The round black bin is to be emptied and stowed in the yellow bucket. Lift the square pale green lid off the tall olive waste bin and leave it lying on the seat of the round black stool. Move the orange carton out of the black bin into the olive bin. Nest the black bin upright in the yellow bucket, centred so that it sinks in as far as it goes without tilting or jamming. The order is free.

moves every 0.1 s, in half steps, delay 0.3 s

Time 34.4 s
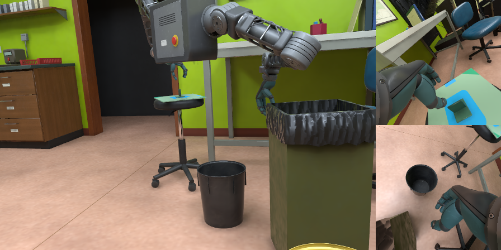C511 R589557604527589463448546572032t515523625i521570625m504570626r487571622e593496517 L486520770517598505406518470045t515483624i521423625m503423625r488423621e445400721

R405562494494512497500
R406564496495512496500
R405564503496508497500
R407562513496506497500
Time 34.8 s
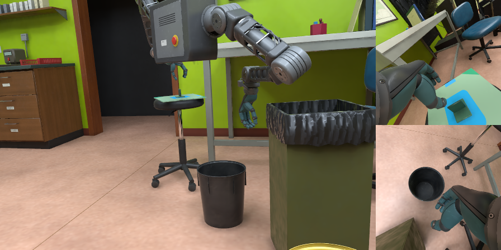C511 R566572602526586456456551574032t515523625i521570625m504570626r487571622e585508520 L486520770517598505406518470045t515483624i521423625m503423625r488423621e445400721

R411562529
R416560547
R425556563504498503500
R435552576506494503500e460548573
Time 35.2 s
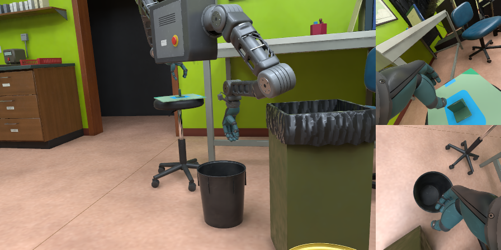C511 R546586602524584451463555575032t515523625i521570625m504570626r487571622e574520525 L486520770517598505406518470045t515483624i521423625m503423625r488423621e445400721

R447546585506492503500e467542580
R453542593507490505500
R457540595510490506500
R460538591509490504500
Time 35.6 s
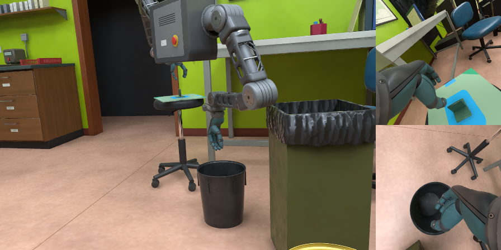C511 R529598615524585452462553575032t515523625i521570625m504570626r487571622e563532538 L486520770517598505406518470045t515483624i521423625m503423625r488423621e445400721

R465530577507490505500
R475522558
R486514533504496503500
R495506512
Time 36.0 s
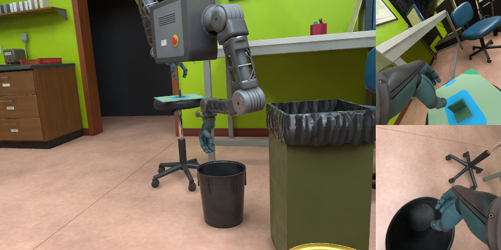C511 R521606632525587458455549575032t515523625i521570625m504570626r487571622e556538556 L486520770517598505406518470045t515483624i521423625m503423625r488423621e445400721

hold
hold
hold
hold
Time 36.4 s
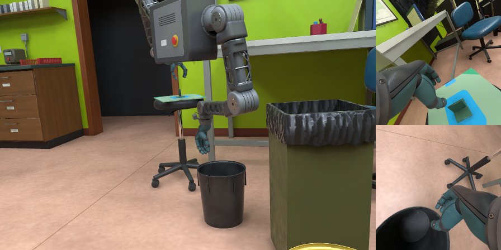C511 R516610643525589462451546574032t515523625i521570625m504570626r487571622e553540564 L486520770517598505406518470045t515483624i521423625m503423625r488423621e445400721

R502520503
R505540504
R506554506
R507560508t500506500i500495500m500494500r500495500
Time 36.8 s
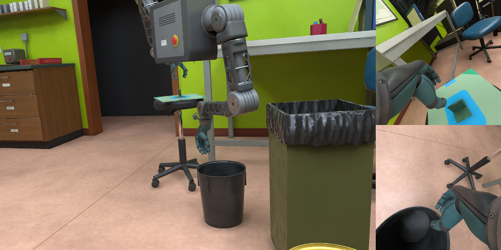C511 R516610643525589462451545574032t515523625i521570625m504570626r487571622e553540564 L486520770517598505406518470045t515483624i521423625m503423625r488423621e445400721

R506558506
R502550503t500506500i500495500m500495500r500495500
R500544500t500503499i500499500m500498499r500497500
R499536498t501508498i500496499m500497499
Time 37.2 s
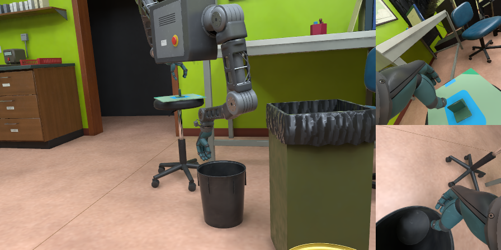C511 R517620644525589462451546574030t515524625i521569625m504569626r487570622e552540567 L486520770517598505406518470045t515483624i521423625m503423625r488423621e445400721

R499520498t500502499i500499499m500498499
R500506500t500506498i500496499m500498499
Rt500508498i500495499m500497499
Rt499500501i500499501m500497501r500495500
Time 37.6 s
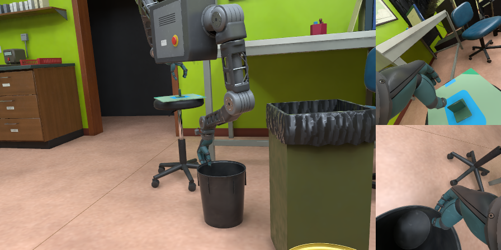C511 R518630645525589462451546574018t515531624i521565625m504563625r487564622e550540570 L486520770517598505406518470045t515483624i521423625m503423625r488423621e445400721

Ri500499501m500497501
Rt500492502i500499501m500497501r500495500
Ri500496500m500495500r500495500
Ri500496500m500495500r500495500
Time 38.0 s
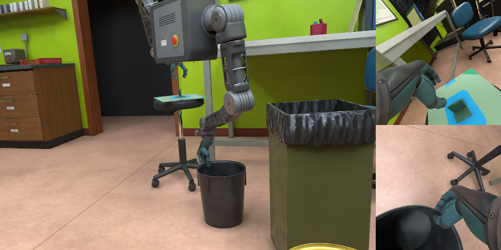C511 R518631645525589462451546574008t516538622i521560624m504560624r487564622e550540570 L486520770517598505406518470045t515483624i521423625m503423625r488423621e445400721

Ri500496500m500495500r500495500
Ri500496500m500500499r500495500
Ri500495500m500501499
Ri500495500
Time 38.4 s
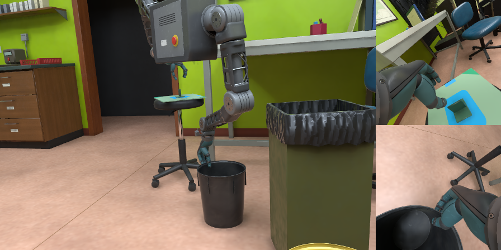C511 R518631645525589462451545574012t515530624i521558625m504556626r487557622e550540570 L486520770517598505406518470045t515483624i521423625m503423625r488423621e445400721

Rt500507499i500497499m501497500r500497500
Rt501518495i499492496m501494498
Rt503528489i499487493m501491496
Rt503527488i498485492m500492496
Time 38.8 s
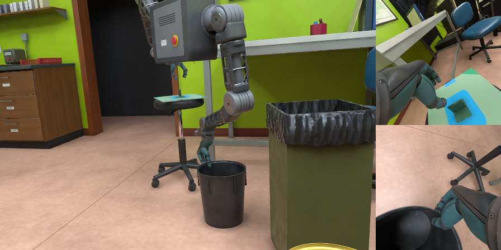C511 R518631645525589462451545574010t515529624i521553626m504556625r487551622e550540570 L486520770517598505406518470045t515483624i521423625m503423625r488423621e445400721

Rt503526488i498483492m500490496r501494497
R500496500
R500480500t504526488
R500458500r501497499
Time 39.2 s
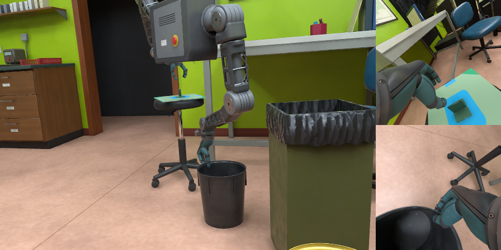C511 R518631645525589462451545574000t515537623i520551624m504553624r487549622e550540570 L486520770517598505406518470045t515483624i521423625m503423625r488423621e445400721

R498436501
R498422501t502528487r500501501
R500432500i499484492r500499500
R500452500
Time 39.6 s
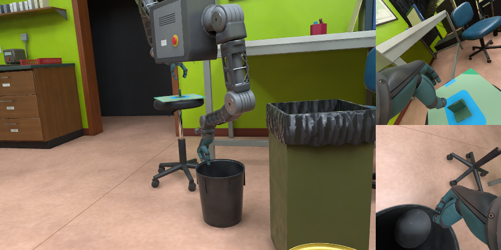C511 R518627645525589463451545575000t516536623i520551625m503551625r488545620e551540568 L486520770517598505406518470045t515483624i521423625m503423625r488423621e445400721

R501476502
R501490502
Rt501528487r500501500
hold
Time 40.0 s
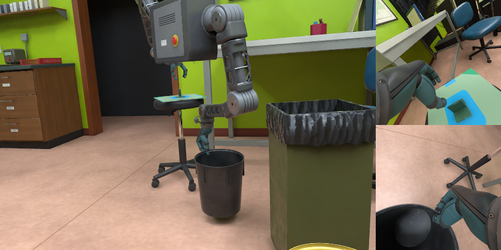C511 R518614645524590463451544575000t516536623i521551625m503551625r488545621e553540565 L486520770517598505406518470045t515483624i521423625m503423625r488423621e445400721

R500500496e506500503
R494496478499502498500r501498499
R492494454
R486492423497504499500
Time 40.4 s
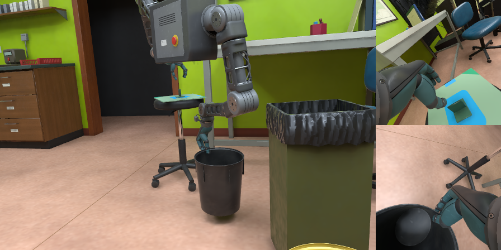C511 R518612645524590463451544575000t516536623i521551625m503551625r488545621e553540564 L486520770517598505406518470045t515483624i521423625m503423625r488423621e445400721

R484492399496506497500
R483490388496506497500
R481488389496506497500
R482486391496506497500
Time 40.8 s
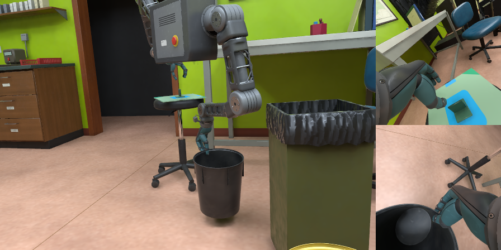C511 R516612636524590463452544576000t516536623i521551624m503551625r488545620e555539556 L486520770517598505406518470045t515483624i521423625m503423625r488423621e445400721

R482486391495506498500
R486486389
R490482389497506499500
R495478388496506497500
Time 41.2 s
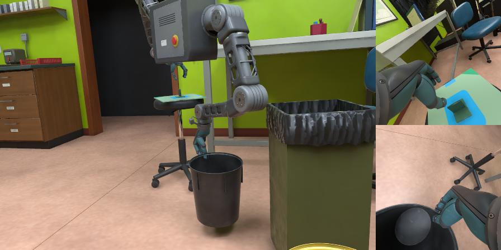C511 R512609612523589461456545578000t516536623i521551625m503551625r488545620e556533537 L486520770517598505406518470045t515483624i521423625m503423625r488423621e445400721

R497472389496506497500t500528487m501491495r500499500
R504466392496506497500
R509462394496506497500
R516458397495504498500
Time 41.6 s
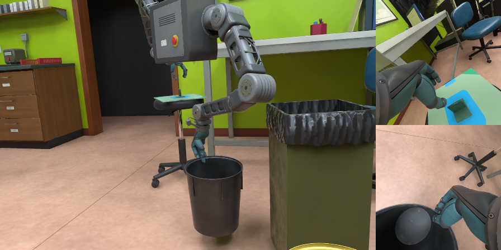C511 R510607592521589460459545579000t516536623i521551625m503551625r488545620e559522519 L486520770517598505406518470045t515483624i521423625m503423625r488423621e445400721

R519454400495504498500
R525450401496506497500
R529444404
R533440408497504499500
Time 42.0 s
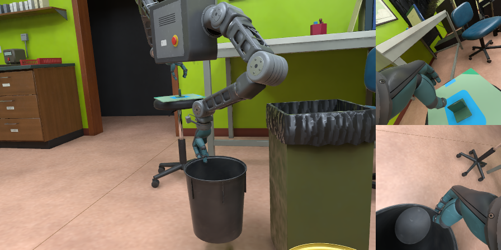C511 R511599569520589458463546580000t516536623i521551625m503551625r488545621e565505505 L486520770517598505406518470045t515483624i521423625m503423625r488423621e445400721

R538438412495506498500
R541438413
R542440415496504497500
R542442412497504499500
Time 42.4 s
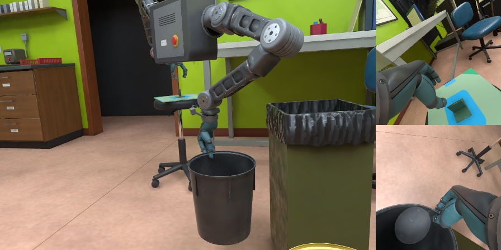C511 R517587546519588457466547581000t516536623i521551624m503551625r488545621e575482498 L486520770517598505406518470045t515483624i521423625m503423625r488423621e445400721

R546444410
R547448407495502498500e527396531
R548454406e515406531
R550458405496502497500t499527487i499485493m502490494e511420533
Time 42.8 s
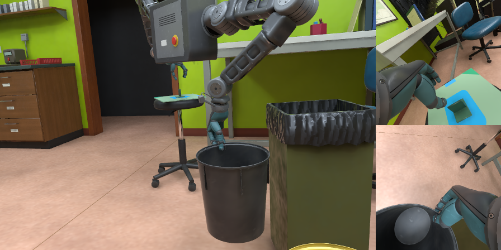C511 R526574528518588456469548582000t516536623i521551625m503551625r488545621e585457500 L486520770517598505406518470045t515483624i521423625m503423625r488423621e445400721

R550462405
R552466404
R555470402i503484492m501491495r500500499
R555474402495498498500
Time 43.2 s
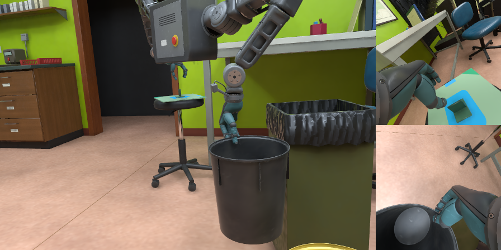C511 R536565508518587455470549582000t515536623i520551624m503551625r488545621e590437507 L486520770517598505406518470045t515483624i521423625m503423625r488423621e445400721

R556478404495496498500
R559484405
R560486402497496499500i501485493r500499500
R558488403497496499500
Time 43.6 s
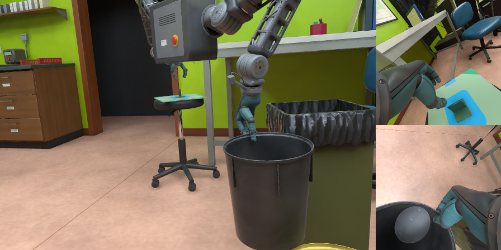C511 R547559487518587454469549581000t514536623i518551624m505552624r488545620e592429512 L486520770517598505406518470045t515483624i521423625m503423625r488423621e445400721

R558488403496496497500
R556488407495496498500i498487494r500498499
R552488413495496498500i497489495r501496498
R541490434
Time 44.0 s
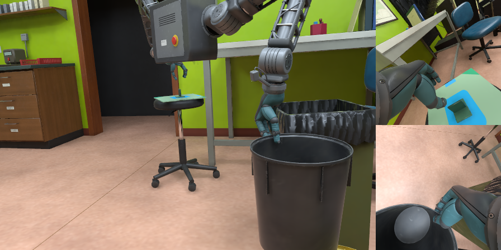C511 R560556467519587454467549580001t515536623i522551624m505552624r488545620e595431514 L486520770517598505406518470045t515483624i521423625m503423625r488423621e445400721

R529492454496498497500
R515496478t501528488i499486494
R505498493
Ri501485493r500499499
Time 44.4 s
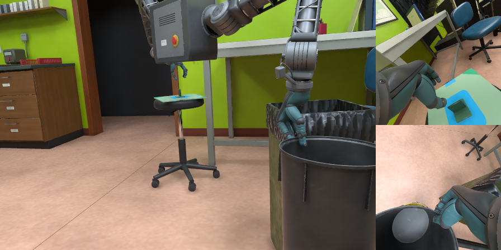C511 R569554451521586454465550579001t514536623i521551624m505552624r488545620e596437512 L486520770517598505406518470045t515483624i521423625m503423625r488423621e445400721

R500498500495500498500i503483492
hold
hold
hold
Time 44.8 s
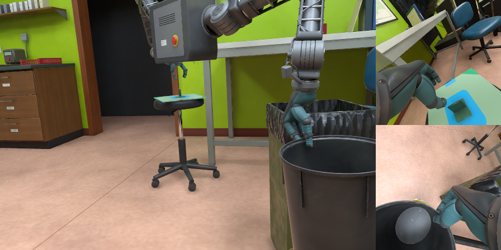C511 R572554446521586454465551579000t515536623i517552625m505552624r488543619e595438511 L486520770517598505406518470045t515483624i521423625m503423625r488423621e445400721

hold
R501498497
R502498495
hold
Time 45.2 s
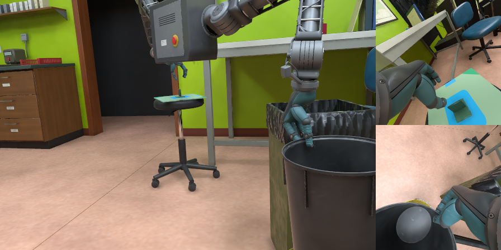C511 R572554447521586453465552578001t515536624i518552625m505552624r488544619e595438511 L486520770517598505406518470045t515483624i521423625m503423625r488423621e445400721

hold
hold
R499518503496500500500
R499542503494500501500
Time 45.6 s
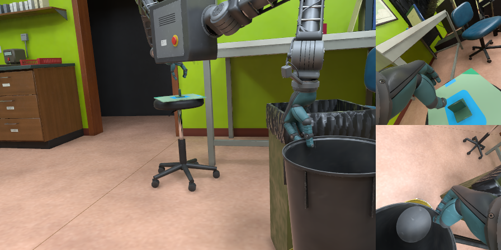C511 R572554446521586453465552578001t515536624i518552625m505552624r488544619e595438511 L486520770517598505406518470045t515483624i521423625m503423625r488423621e445400721

R498568505491500500500
R499586507491500500500
R498594505
R501594502496500500500
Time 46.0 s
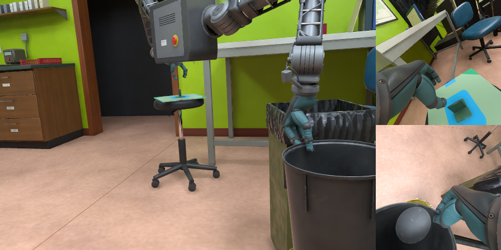C511 R572558446521585452465553577001t515536624i518552625m505552624r488544619e595440510 L486520770517598505406518470045t515483624i521423625m503423625r488423621e445400721

R502592499
R501592497
R499592498
R500590500
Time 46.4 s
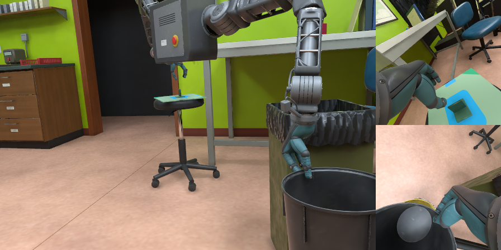C511 R572575447520584449464554576001t515536624i518552625m505552624r488544619e590452504 L486520770517598505406518470045t515483624i521423625m503423625r488423621e445400721

R502582499
R503572501t501528486i501484492m500491496
R502558499
R502546499i500485493
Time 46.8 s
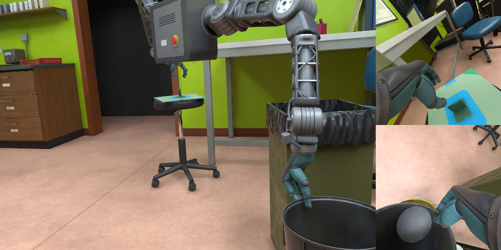C511 R572598447520584449464555576001t515536624i518552625m505552624r488544619e582467498 L486520770517598505406518470045t515483624i521423625m503423625r488423621e445400721

R501540497i498491496e487548505
R501540497i497493497e491550509
R503542501e490550510
R499540498t500528487i499489495r501498499e488550511
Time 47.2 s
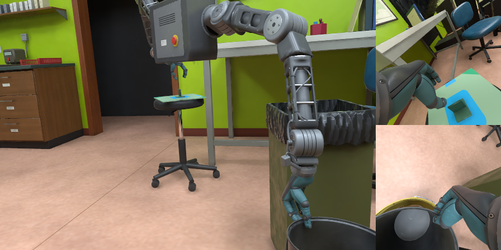C511 R572611447520584449464555576001t515535624i523550624m505552625r488545620e575479497 L486520770517598505406518470045t515483624i521423625m503423625r488423621e445400721

R501536497i499487494e490548515
R501530497e493544516
R502518499i498489495e498526508
Re499510503
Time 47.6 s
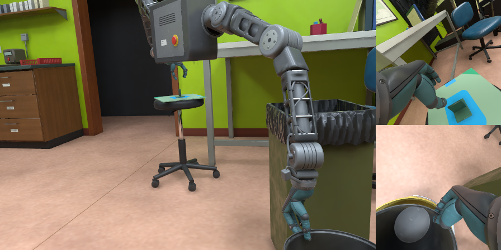C511 R572620448520584449464554576001t515536623i521552625m505552625r488545620e572490500 L486520770517598505406518470045t515483624i521423625m503423625r488423621e445400721

Ri499488494
hold
hold
hold
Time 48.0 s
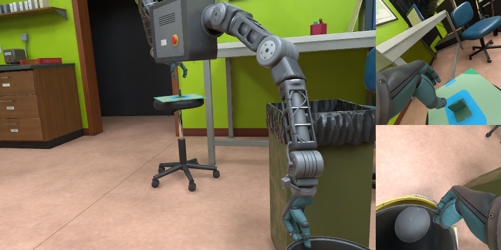C511 R572625448520584449464554576001t515536623i521552625m505552625r488545620e571496502 L486520770517598505406518470045t515483624i521423625m503423625r488423621e445400721

hold
R500498496
hold
hold
hold
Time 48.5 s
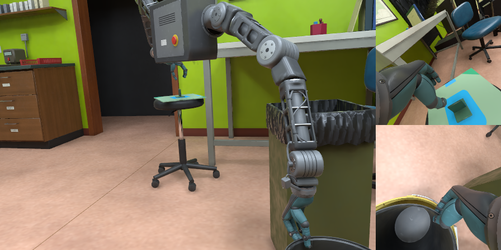C511 R572625448520584449464555576001t515536623i520552624m505552625r488545620e571496502 L486520770517598505406518470045t515483624i521423625m503423625r488423621e445400721

R501500497500500500500t500514495i500493498m500495498r500499499
Rt500499500i500499500m500499500r500499500
R499498498t500498500i500502500m500502500r500502500
R500496500t500497500i500504500m500505500r500504500
R501496502t500491500i500513500m500513500r499516501e513492499
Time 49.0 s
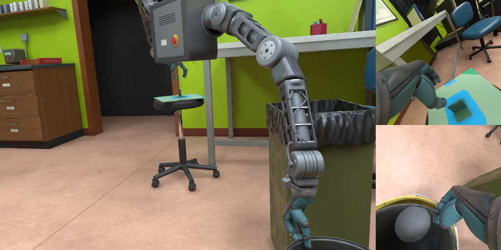C511 R572625447520584450464554576001t515536623i520552625m505552625r488545620e571497502 L486520770517598505406518470045t515483624i521423625m503423625r488423621e445400721

R502496499i500516500m500516501r500519501e513496502
R503496498i500515499m499515500r500513501e508496502
R500494500i500506500m499512500r500511501e507494501
R497478504t500489500i500510500m499517499r500515501
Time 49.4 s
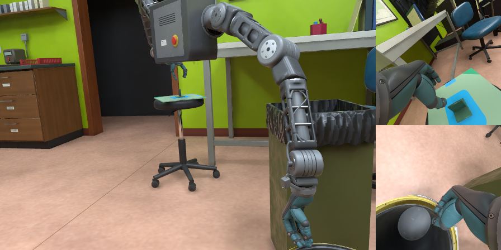C511 R572624447520584449464555576017t515528624i520561625m505560624r488555620e572496502 L486520770517598505406518470045t515483624i521423625m503423625r488423621e445400721

R497454504m499518500r500515500
R502420499m500509500
R503398496m500499501
R503392496m500494501
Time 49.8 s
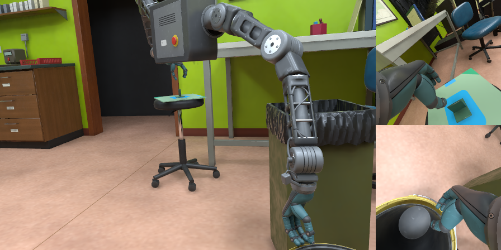C511 R572621447520584449464555576042t515520624i520575625m504579624r488574622e574493502 L486520770517598505406518470045t515483624i521423625m503423625r488423621e445400721

R501400502
R497422504t500500501
R498446501
R500472500
